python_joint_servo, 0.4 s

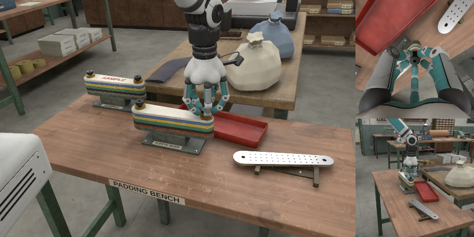R joints 33 43 93 0 44 171, 546 -311 937, 0 0 -100, -92 40 0, 28, tips 0 -22 146, 22 -7 146, 13 18 147, -13 18 147, -21 -7 147. Torso joints 753. Base. Camera -136 -369 1333, 83 17 -53, 16 -99 -6
arm.servo_j([0.570, 0.744, 1.631, 0.001, 0.768, 2.985])
arm.gripper.move(0.028)
arm.move_thumb(0.000, -0.022, 0.146)
arm.move_index(0.022, -0.007, 0.146)
arm.move_middle(0.013, 0.018, 0.147)
arm.move_ring(-0.013, 0.018, 0.147)
arm.move_little(-0.021, -0.007, 0.147)
torso.move(0.753)
base.move(0.000, 0.000, 0.000)

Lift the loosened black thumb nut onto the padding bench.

arm.servo_j([0.570, 0.739, 1.639, -0.003, 0.757, 2.852])
arm.gripper.move(0.003)
arm.move_thumb(0.000, -0.001, 0.135)
arm.move_index(-0.005, 0.002, 0.129)
arm.move_middle(-0.004, -0.006, 0.129)
arm.move_ring(0.004, -0.006, 0.129)
arm.move_little(0.007, 0.002, 0.129)
